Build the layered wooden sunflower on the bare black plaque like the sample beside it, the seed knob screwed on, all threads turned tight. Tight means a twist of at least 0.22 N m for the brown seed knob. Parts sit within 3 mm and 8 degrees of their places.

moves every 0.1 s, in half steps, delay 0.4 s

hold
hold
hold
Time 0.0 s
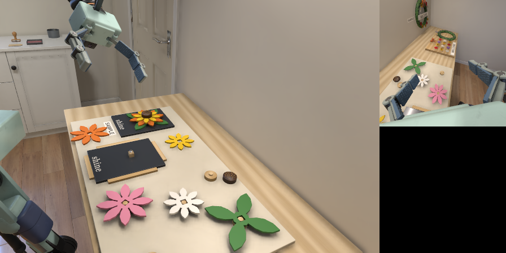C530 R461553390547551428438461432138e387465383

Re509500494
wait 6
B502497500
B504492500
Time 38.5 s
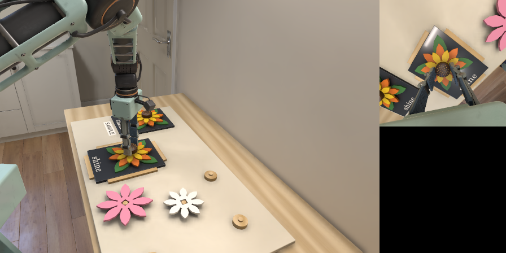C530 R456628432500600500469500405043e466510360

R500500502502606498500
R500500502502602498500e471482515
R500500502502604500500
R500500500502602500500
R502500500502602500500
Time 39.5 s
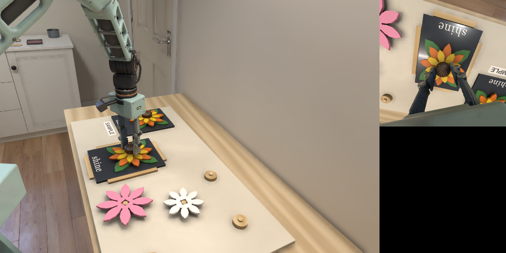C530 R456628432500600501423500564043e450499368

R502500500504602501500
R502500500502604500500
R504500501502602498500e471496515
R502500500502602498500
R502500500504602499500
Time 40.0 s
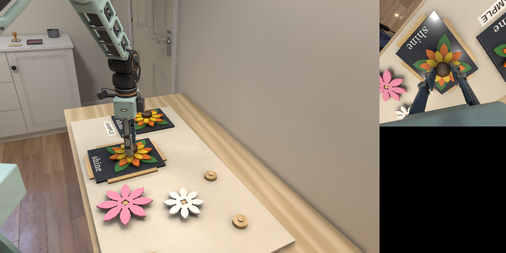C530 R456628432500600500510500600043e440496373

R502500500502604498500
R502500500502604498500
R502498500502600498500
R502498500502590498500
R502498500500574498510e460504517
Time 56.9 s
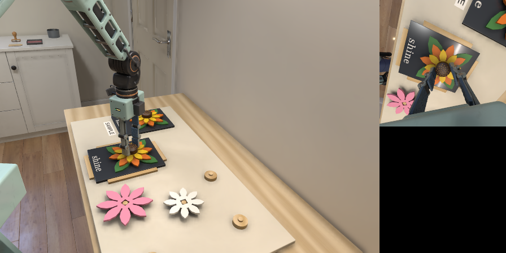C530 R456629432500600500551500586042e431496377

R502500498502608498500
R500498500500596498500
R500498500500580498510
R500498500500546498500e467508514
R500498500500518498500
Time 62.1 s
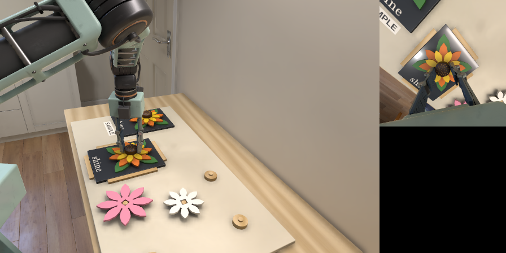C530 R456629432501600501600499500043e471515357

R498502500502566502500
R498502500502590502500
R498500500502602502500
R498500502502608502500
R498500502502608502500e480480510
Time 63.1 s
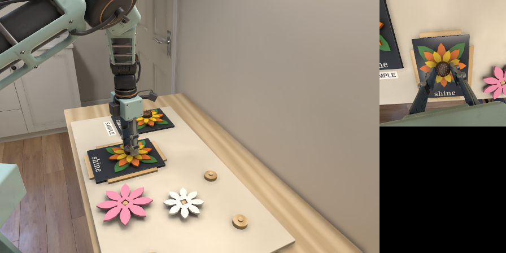C530 R456629432501600500553500415042e464509361

R500500502504608501500
R500498502502610498500
R500498502502610498500
R500498502502608498500
R500498502502608498500
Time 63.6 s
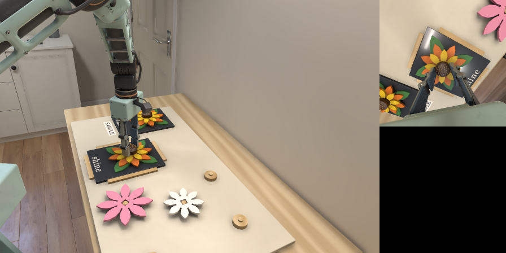C530 R456629432500600500455500411042e457503365

R502498502502606498500
R502498502502608498500
R502498502502610498500
R500498500502608500500
R500498500502610500500
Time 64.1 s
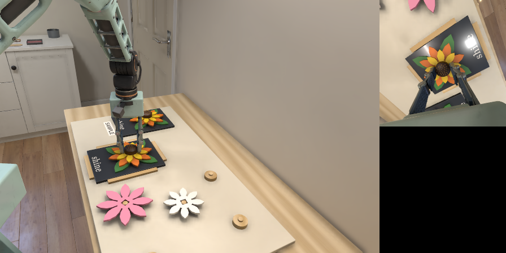C530 R456629432500600500400500492042e447499370

R500498500502608500500
R502498500502608498500
R502498500504610499500
R500498500504608499500
R500498500504608501500
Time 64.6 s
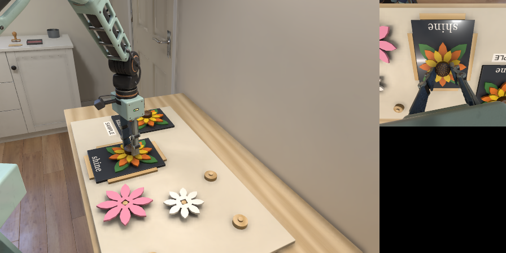C530 R456629432500600500441500581042e438496374

R500498500502610500500
R500498500502606498500
R500498500502594498500
R500500500502578498500
R500500500502546498500
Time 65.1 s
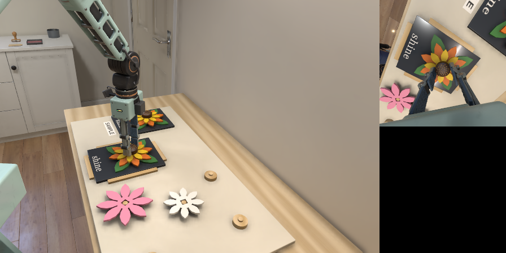C530 R456629432500600500538500593042e428496379

hold
hold
R502500500502518500500
R502500500502536500500
R500498500500538498500e491500502
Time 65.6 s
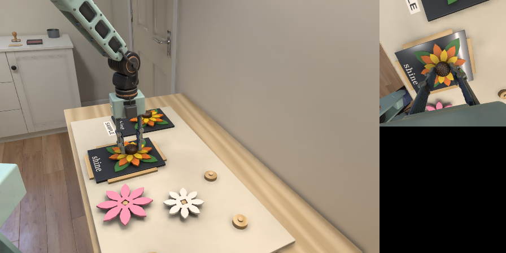C530 R456629432500600500591500540042e421497382

R500498500500534498500
R502498500500522498500
hold
hold
R502500500502502500514
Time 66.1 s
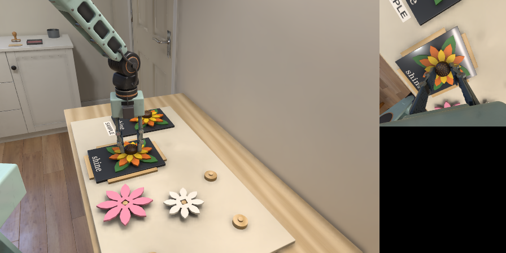C530 R456629432500600501598500521042e419497382

hold
hold
hold
R498498498498500498508
R498484498
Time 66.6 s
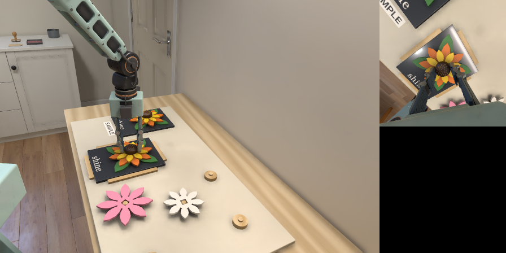C530 R456629432500600501599500512042e419497382

R498466500502500500513
R499446496511500496500
R498432491518500491500
R492436488527500487500
R492452486531500486500
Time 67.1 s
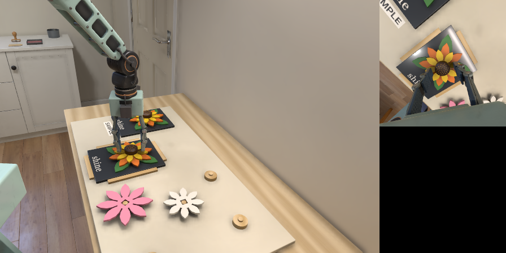C530 R456628432501600501599499512064e418496382

R492462486533500486500
R492464486533500486500
R494466487529500487500
R494470489525498488500
R497480493518500491500
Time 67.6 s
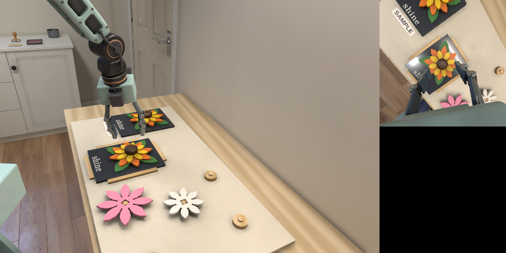C530 R455613430510597521599488510075e414481367

R499488496511500496500
hold
R500498500502500500500
hold
hold
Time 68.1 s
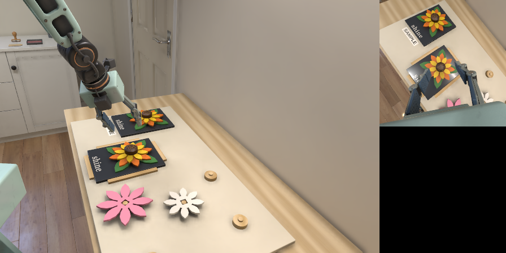C530 R453604426521587544596474505075e417472350

hold
hold
hold
hold
hold
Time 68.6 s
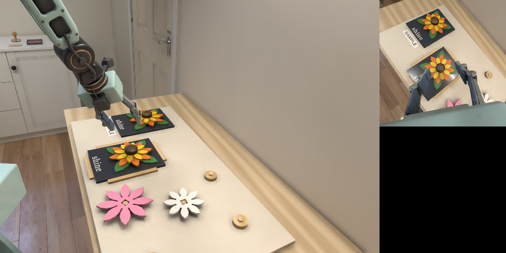C530 R453604426521586546596473505075e419471348

hold
hold
hold
hold
hold
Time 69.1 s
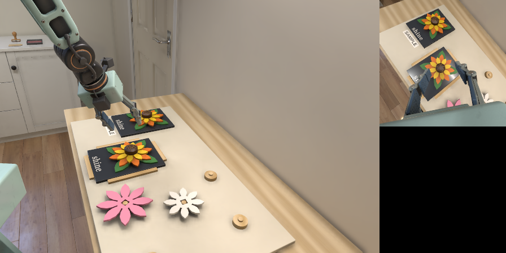C530 R453604426521586546596474505075e419471349

hold
hold
hold
hold
hold
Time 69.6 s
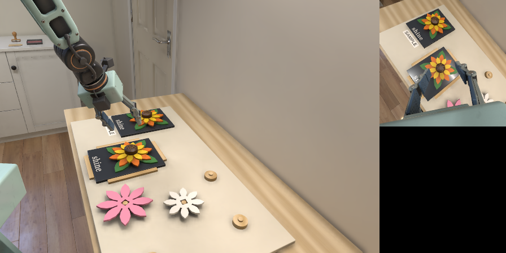C530 R453604426521586546596474505075e419471349

done
